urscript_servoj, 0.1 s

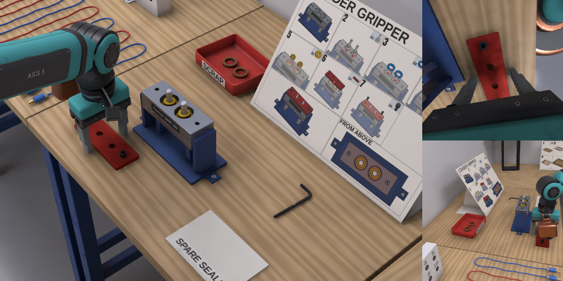R joints -23 -16 130 0 65 -67, 430 159 15, 0 0 -100, -100 0 0, 74. Camera -18 -731 956, 45 56 -70, 77 -63 0
servoj([-0.4073, -0.2756, 2.2721, -0.0003, 1.1414, -1.1634])
rq_move(83)

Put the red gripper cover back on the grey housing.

servoj([-0.4077, -0.2764, 2.2728, 0.0000, 1.1424, -1.1631])
rq_move(175)
